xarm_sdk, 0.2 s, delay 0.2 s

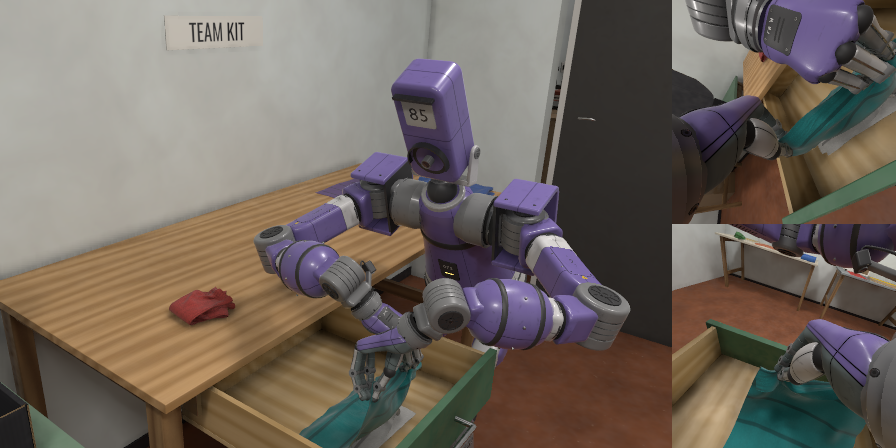R 414 93 823, -34 7 -94, 3 100 7, 0, tips 12 42 125, 21 50 125, 3 53 127, -13 47 122. L 582 109 845, 31 0 -95, 0 100 0, 0, tips 14 -40 125, 22 -52 126, 8 -49 125, -12 -47 121. Base. Camera 1343 557 1491, -77 -54 -35, -58 81 3
right.set_servo_cartesian([414.3, 93.2, 823.4, 176.0, -20.0, 179.5])
right.set_gripper_position(0)
right.move_thumb(11.6, 41.7, 124.5)
right.move_index(20.9, 49.6, 125.4)
right.move_middle(3.2, 52.9, 126.9)
right.move_ring(-12.5, 46.9, 121.8)
left.set_servo_cartesian([582.1, 109.1, 844.9, 179.9, 18.2, 179.7])
left.set_gripper_position(0)
left.move_thumb(14.4, -40.4, 125.4)
left.move_index(21.7, -52.0, 126.2)
left.move_middle(7.8, -48.9, 125.3)
left.move_ring(-12.3, -47.2, 121.4)
base.move(0.0, 0.0, 0.0)

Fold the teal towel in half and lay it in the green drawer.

right.set_servo_cartesian([413.7, 50.9, 847.1, 175.9, -21.1, 179.6])
right.move_thumb(19.6, 77.4, 105.7)
right.move_index(18.7, 30.5, 115.4)
right.move_middle(4.9, 38.4, 119.3)
right.move_ring(-12.6, 48.0, 122.0)
left.set_servo_cartesian([582.0, 61.1, 868.9, 179.7, 18.1, 179.7])
left.move_thumb(19.8, -78.1, 105.9)
left.move_index(18.9, -29.4, 115.3)
left.move_middle(4.7, -38.5, 119.4)
left.move_ring(-12.3, -47.0, 121.1)
base.move(0.0, -0.1, 0.0)
